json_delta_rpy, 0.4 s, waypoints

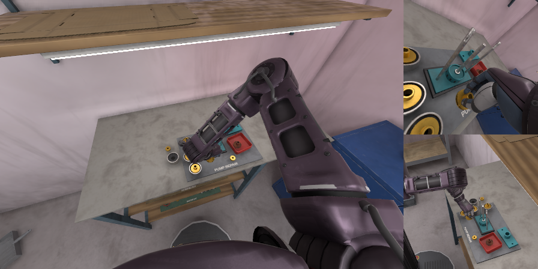R 421 -83 989, 0 0 -100, 65 -76 0, 10, tips 13 26 104, 20 47 105, 5 50 106, -8 34 51, -18 33 46. Base. Head -7 52. Camera 127 -11 1522, 62 -7 -78, -12 -99 0

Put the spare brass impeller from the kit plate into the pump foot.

{"arm": {"position": {"x": 15.2, "y": -3.7, "z": 94.6}, "rotation": {"roll": 0.1, "pitch": 0.0, "yaw": 2.2}, "grip": 0.00, "thumb": {"thumb_x": 0.0, "thumb_y": 12.0, "thumb_z": -4.0}, "index": {"index_x": -0.8, "index_y": -3.5, "index_z": -1.4}, "middle": {"middle_x": 0.1, "middle_y": -7.4, "middle_z": -3.0}, "ring": {"ring_x": 0.0, "ring_y": -0.1, "ring_z": -2.6}, "little": {"little_x": 0.0, "little_y": 1.0, "little_z": -2.3}}}
